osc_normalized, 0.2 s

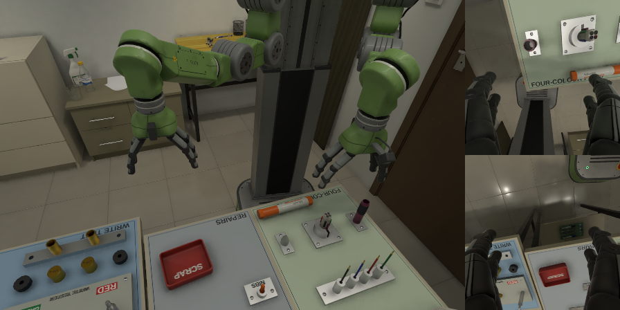R 403 -492 136, 0 0 -100, 0 100 0, 126, tips 18 -74 147, 18 74 147, -18 74 147, -18 -74 147. L 486 -50 109, 0 0 -100, 0 -100 0, 126, tips 18 74 147, 18 -74 147, -18 -74 147, -18 74 147. Base. Camera 903 -391 564, -76 10 -65, 14 99 0

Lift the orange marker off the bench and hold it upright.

[0.076, 0.090, 0.037, -0.029, -0.105, -0.042, -0.92, 0.000, 0.050, 0.000, 0.000, -0.050, 0.000, 0.000, -0.050, 0.000, 0.000, 0.050, 0.000, 0.002, -0.044, 0.021, 0.000, 0.003, -0.111, -0.93, 0.000, -0.050, 0.000, 0.000, 0.050, 0.000, 0.000, 0.050, 0.000, 0.000, -0.050, 0.000, 0.000, 0.000, 0.000]
